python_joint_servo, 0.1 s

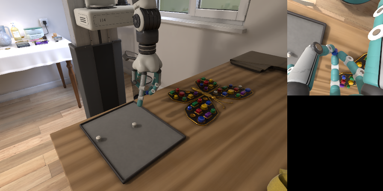R joints 5 38 124 -1 18 -61, 472 -37 61, 0 -1 -100, 54 84 0, 12, tips 0 -15 147, 107 -35 134, 8 11 147, -8 11 148, -106 -34 136. Torso joints 744. Camera 931 -385 385, -70 50 -52, 59 81 -2
arm.servo_j([0.090, 0.664, 2.161, -0.014, 0.311, -1.073])
arm.gripper.move(0.012)
arm.move_thumb(0.000, -0.015, 0.147)
arm.move_index(0.107, -0.035, 0.134)
arm.move_middle(0.008, 0.011, 0.147)
arm.move_ring(-0.008, 0.011, 0.148)
arm.move_little(-0.106, -0.034, 0.136)
torso.move(0.744)

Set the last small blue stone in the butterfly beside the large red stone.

arm.servo_j([-0.014, 0.673, 2.131, 0.007, 0.332, -0.841])
arm.gripper.move(0.009)
arm.move_thumb(0.000, -0.014, 0.147)
arm.move_index(0.110, -0.035, 0.132)
arm.move_middle(0.007, 0.011, 0.147)
arm.move_ring(-0.007, 0.009, 0.147)
arm.move_little(-0.110, -0.036, 0.131)
